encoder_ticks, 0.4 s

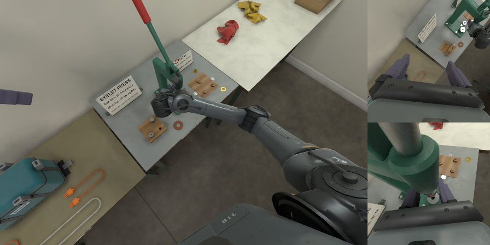R joints 39 24 -53 99 -29 -110 -64, 576 -198 162, 54 -60 -59, -74 -67 0, 46. L joints 136 45 -117 91 -70 33 -85, 571 249 470, 29 -31 -91, -72 -69 1, 94. Torso joints 462. Base. Camera 209 -27 750, 32 -17 -93, -48 -88 0
2497,2322,1444,3173,1716,798,1322,46,3598,2561,719,3080,1255,2419,1080,94,462,0,0,2048

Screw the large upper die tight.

2497,2322,1443,3173,1716,797,1323,0,3598,2562,719,3080,1255,2419,1080,94,462,0,0,2048
